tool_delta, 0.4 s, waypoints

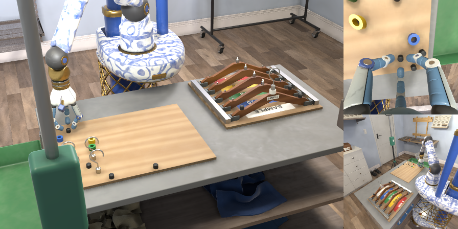R -383 876 1432, 0 100 0, -93 0 36, 31, tips 0 -24 146, 20 12 146, -20 12 146. Base. Camera 921, -1 51 86, 100 2 0

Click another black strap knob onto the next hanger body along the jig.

R500500516501500501487t500505500i494497500m506497500 B500500500
